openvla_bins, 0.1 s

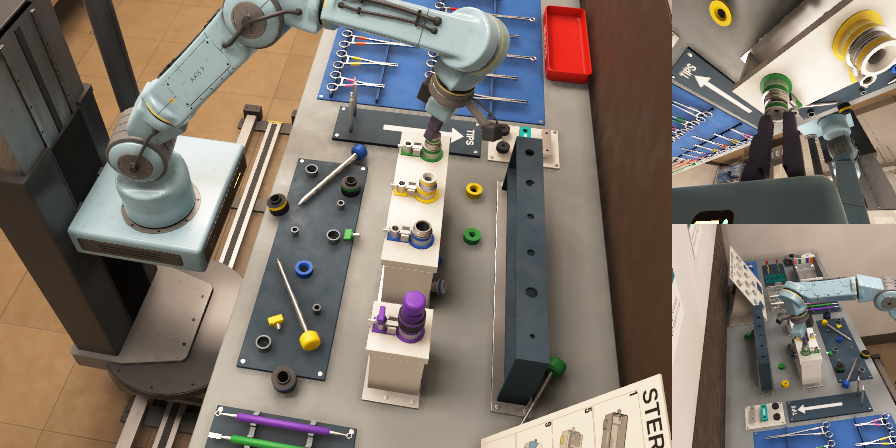R 160 -156 1084, -18 53 83, -54 65 -54, 12. Base. Camera 917, 0 -63 -77

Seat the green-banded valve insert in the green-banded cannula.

128 129 130 128 128 128 43 128 128 128
